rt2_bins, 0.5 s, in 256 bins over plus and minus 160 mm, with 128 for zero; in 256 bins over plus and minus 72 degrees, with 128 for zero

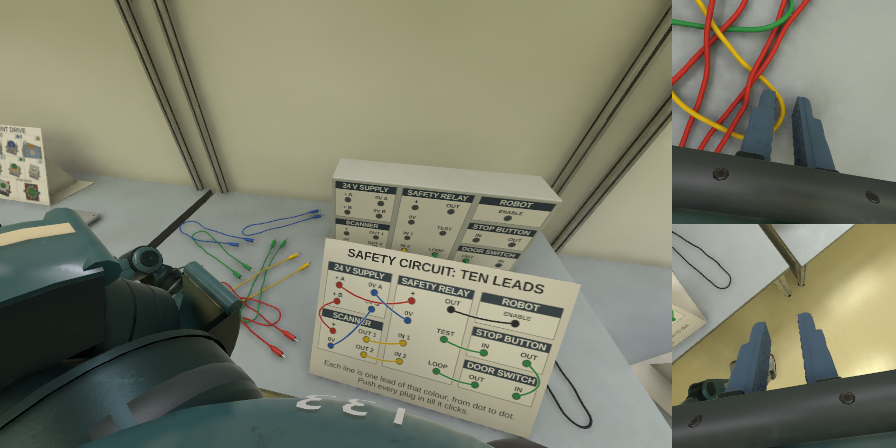R 336 -416 368, 42 -1 -91, 0 -100 1, 25. L 163 489 15, 22 -43 -87, -90 -43 -1, 16. Base. Head 37 40. Camera 97 51 586, 61 46 -64, 61 -80 0

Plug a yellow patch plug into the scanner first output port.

0 128 128 128 128 128 128 198 128 128 128 128 128 128 255 128 128 128 128 128
